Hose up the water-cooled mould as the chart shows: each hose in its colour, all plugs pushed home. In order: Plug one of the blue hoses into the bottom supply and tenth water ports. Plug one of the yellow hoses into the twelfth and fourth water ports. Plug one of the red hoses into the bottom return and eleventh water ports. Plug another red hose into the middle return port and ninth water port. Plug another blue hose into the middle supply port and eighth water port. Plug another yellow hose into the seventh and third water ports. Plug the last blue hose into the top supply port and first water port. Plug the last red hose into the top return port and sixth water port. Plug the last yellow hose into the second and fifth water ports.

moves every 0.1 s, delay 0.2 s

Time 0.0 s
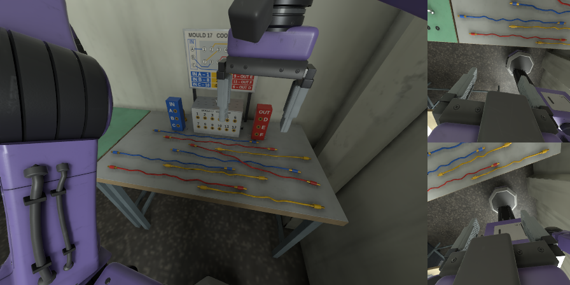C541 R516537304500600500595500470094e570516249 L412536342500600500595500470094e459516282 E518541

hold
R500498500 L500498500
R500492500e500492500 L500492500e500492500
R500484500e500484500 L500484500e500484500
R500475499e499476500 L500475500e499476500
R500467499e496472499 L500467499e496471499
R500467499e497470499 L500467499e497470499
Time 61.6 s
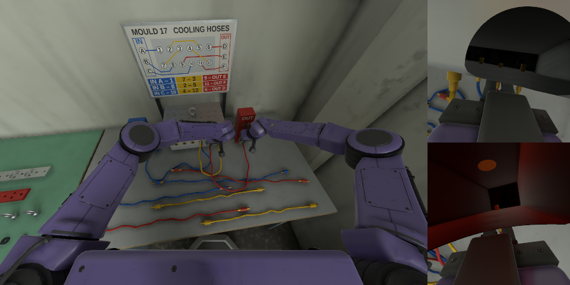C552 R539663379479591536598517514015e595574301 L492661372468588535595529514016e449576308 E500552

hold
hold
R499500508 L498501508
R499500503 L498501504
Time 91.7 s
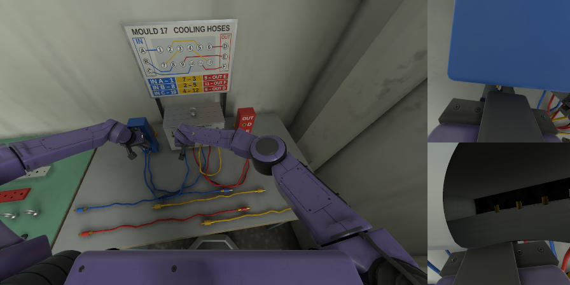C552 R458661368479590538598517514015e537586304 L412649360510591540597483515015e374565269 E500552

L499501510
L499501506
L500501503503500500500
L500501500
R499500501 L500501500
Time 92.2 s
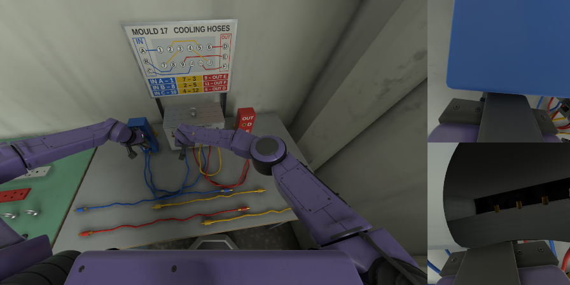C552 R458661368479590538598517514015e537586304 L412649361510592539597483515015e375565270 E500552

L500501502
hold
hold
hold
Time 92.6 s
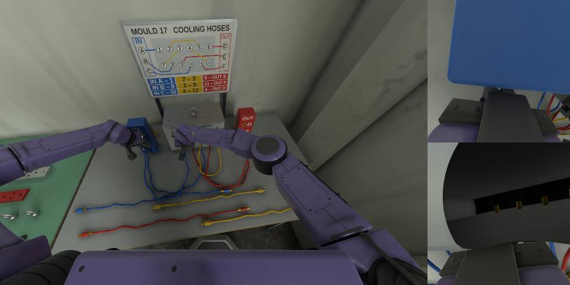C552 R458661367479590538597517514015e537585304 L411649360510591541597483515015e374565268 E500552

R499500501500500500516 L500501503500500500516
R500500501
L500501502
hold
R501494497 L501494496
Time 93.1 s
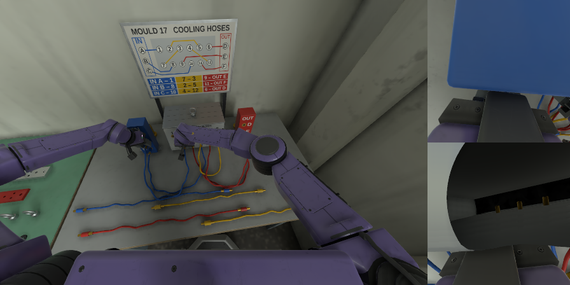C552 R458661367479590538597517514031e537585304 L411649360510591541597483515031e374565268 E500552

R501486493 L502486492
R502474486500502500500 L504478484501497500500
R504462478500505500500 L506472476500493501500
R507453470500510499500e520463507 L510475468500487501500
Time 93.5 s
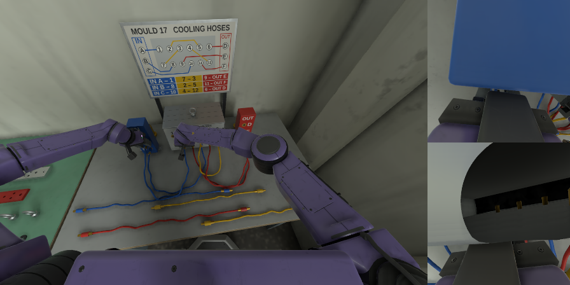C552 R458660366479590538598517514031e538584304 L412648359510591541597483515031e374565267 E500552

R510449464500516498500 L512483463499482502500
R517451461500521497500 L514492461499477503500
R526458463500525497500 L514497462499475503500
R538468466499526497500 L515499462499474503500
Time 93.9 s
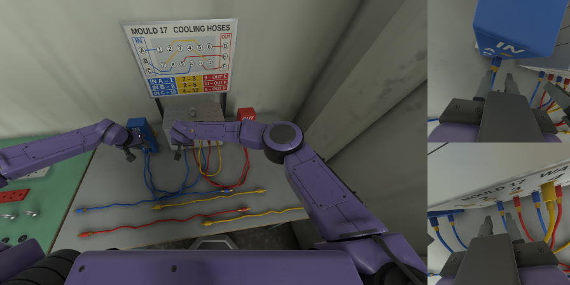C552 R459647358482590539598517506031e544574306 L414641351505591542595484525031e370564260 E500552

R551479471499527497500 L515499462499474503500
R561488473499527497500 L515500461498474503500
R568495475498527497500 L515501461498474502500
R572498476498527497500 L515502461498474502500e506494513
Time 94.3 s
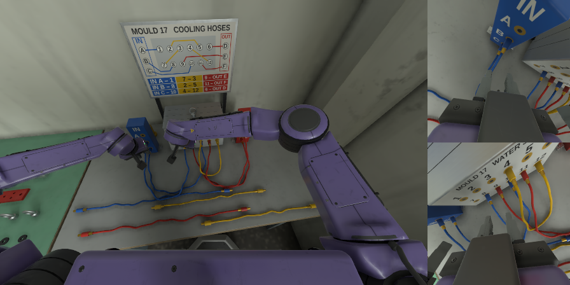C552 R469635348496591542597514480031e550561306 L419640339491591540586487550031e370564258 E500552

R573500477498527497500 L514505461498474502500
R573502476498527496500 L514509462498475502500
R572506475497527496500 L514514463497475502500
R569511474497527497500 L514517464497475502500
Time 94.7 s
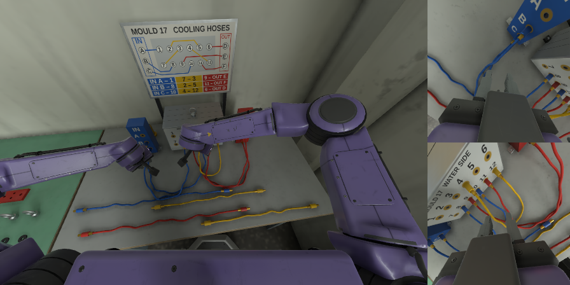C552 R490634340509591540588512453031e563555305 L423641327478592534568489572031e371562261 E500552

R567517472497527497500e539504493 L514520465497474502500
R564524470497527498500 L514521465497474502500
R561530467497527498500 L514522465497474501500
R559534466497527498500 L513522464497474501500
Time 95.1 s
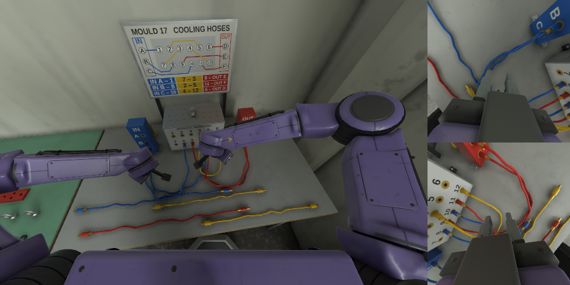C552 R512637333522591534571508430031e576553303 L428646315469592524546493588031e376560270 E500552

R557536465497527498500 L514522464497475501500
R557537465497527498500 L514522464497475501500
R556536465497527498500 L515521465497475500500
R552534468497525499500 L514520467497476500500
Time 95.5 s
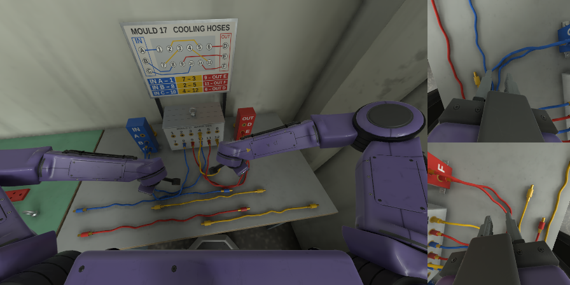C552 R531646323532592523549505413031e587557301 L432652304462592511520496598031e381562278 E500552

R545529472497522499500 L512517472498479500500
R534523477498517499500 L509514477498484500500
R523516484498512499500 L506509484499489499500
R514509490499507500500 L504506490
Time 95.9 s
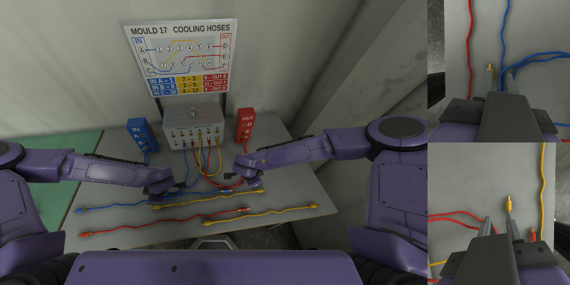C552 R546656314537592512526502403031e598563297 L436658295461592500497499600031e385568284 E500552

R507505495
hold
hold
hold
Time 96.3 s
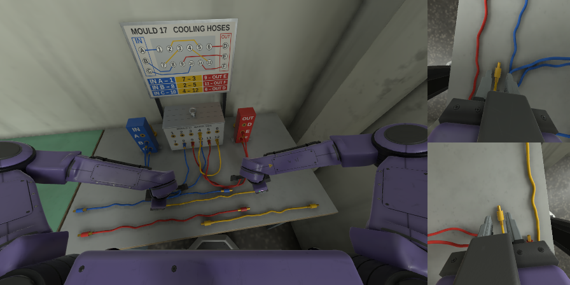C552 R553661309539592505513500401031e602565295 L438661290462592494484500599031e386570285 E500552

hold
R499508500500500500503 L499508499500499500500
R499517499 L499517499
R499525499 L499525499
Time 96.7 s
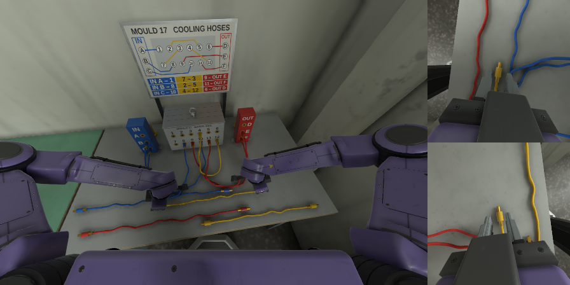C552 R554661309539592505513500401033e602566294 L438661290462592494484500599031e386571285 E500552

R499528499e494520506 L500528500500499500500e505519506
R499524500 L500525500500499500500
R499518499 L500519500
R500511500 L500511499
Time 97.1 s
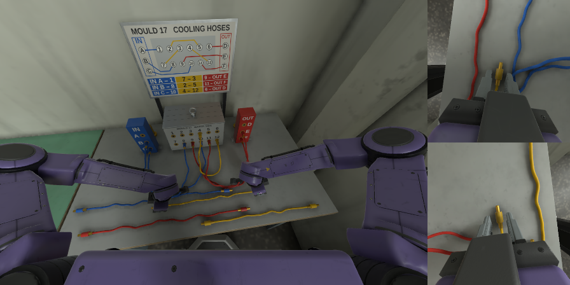C552 R553668309539592505513500401034e601569296 L438667290462592494483500599031e387574287 E500552

hold
hold
hold
R500500500
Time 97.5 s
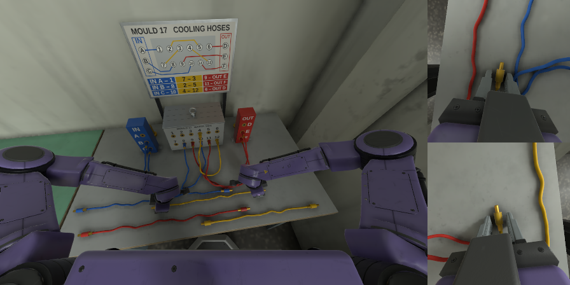C552 R553672308539592505513500401034e600573297 L438672290462592493482500598031e388577288 E500552

hold
R500500500500500500466 L500501500500500500469
hold
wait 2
R499499500 L500499500
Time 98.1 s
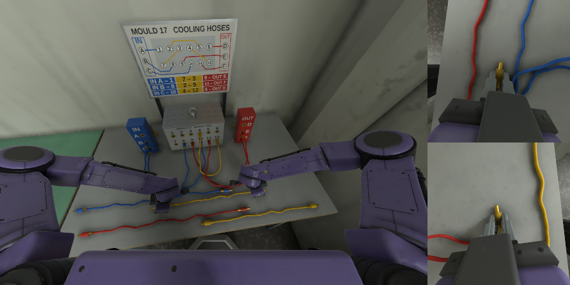C552 R553672309539592505513500401016e600573297 L438672290462592493482500598015e388577288 E500552

R498491500 L502492500
R495480500 L504481501500501500500
R492466501499497500500 L507465504499504500500
R490455503498493499500 L508454507498508500500
R488453507497487499500 L507452512496514500500
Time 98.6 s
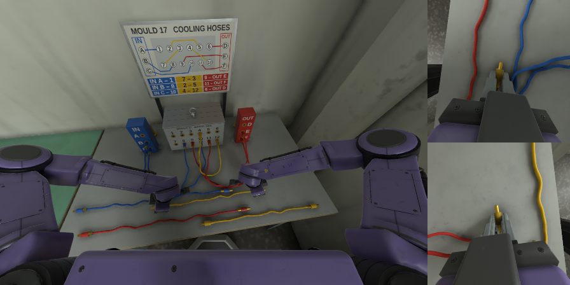C552 R552669308539592505513500401015e600572297 L439669290462592494483500599015e388576287 E500552

R487456511496482498500 L505456516496519501500
R485463515497478498500 L503465521496522501500
R483469519498477498500 L503474525497524501500
R479477521499476499500 L503484528499525501500
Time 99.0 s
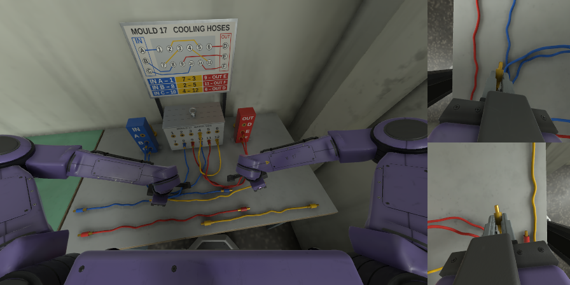C552 R549655311539592508527497404015e599563296 L441655294461592496498503600015e388567287 E500552

R475482523500476500500 L503492532501525500500
R471487525502476501500 L503499535503525500500e504494502
R468491526503476502500 L503503536504525499500
R466493527504476502500e486498507 L504506537505525499500
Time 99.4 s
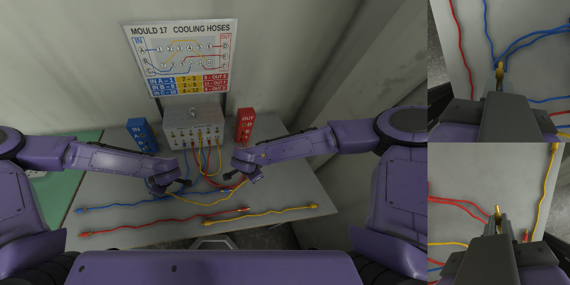C552 R542648317537592516550495414015e594556297 L442650303461592506524504597015e390560287 E500552

R465494527504475503500 L504507538505525498500
R465494527504476503500 L505507537505525498500
R466495526504476504500 L505507537504525497500
R465494526503476504500 L505507537504525497500
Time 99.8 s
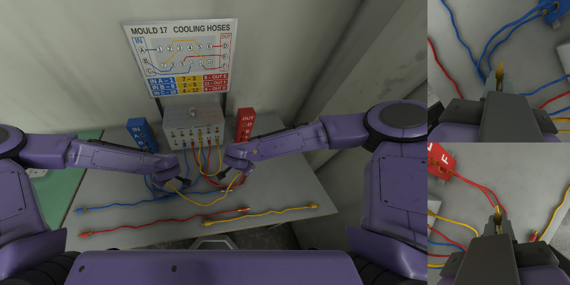C552 R532645326529592528571500430015e589554299 L443652314465592520550500587015e391560288 E500552

R465494525503475504500 L505507537504525497500
R464494525503475504500 L505508536504525497500
R464494525503475504500 L506508536504525496500
R464494525502476505500 L506508536504524496500
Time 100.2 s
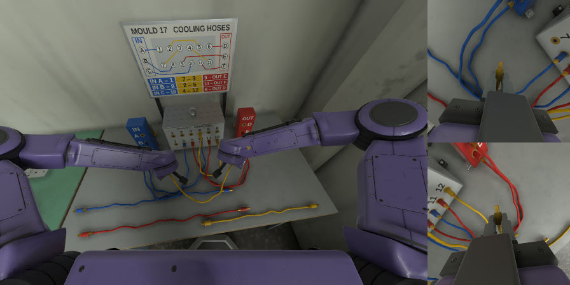C552 R521644334516591537587504451015e585554301 L444654326475591532571495570015e390560287 E500552

R465494525502476505500 L506507536503524496500
R464495524502476505500 L506507535503524496500
R464494524502476505500 L507507535503525495500e492511495
R465494524501476505500 L507507534503525495500
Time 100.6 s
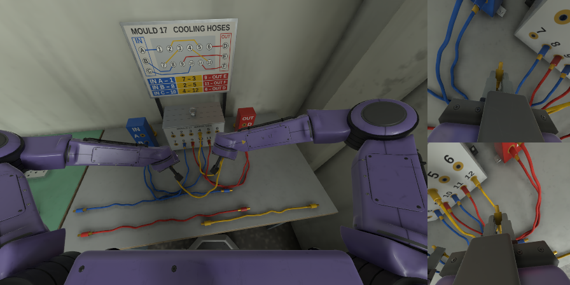C552 R509642341502591542596509475015e583556302 L446657337488591540587490549015e388562286 E500552

R466494523501477505500 L506507534502524495500
R470495519501480504500 L504507535501519496500
R476496516500483503500 L502507535501514497500
R483497511500488503500 L500506529501508498500
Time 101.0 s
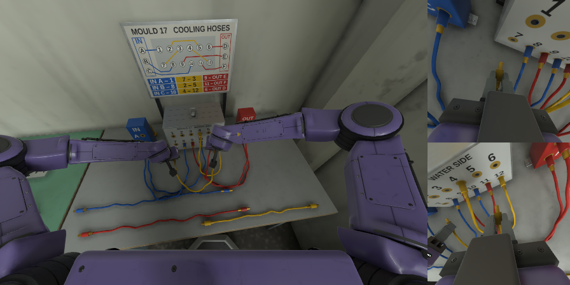C552 R500641348489590541599514497015e580558303 L448659347501590543595485527015e386565285 E500552

R489498507500492502500 L499504521
R494499503
R497499501 L499500505
R498499500500499500500
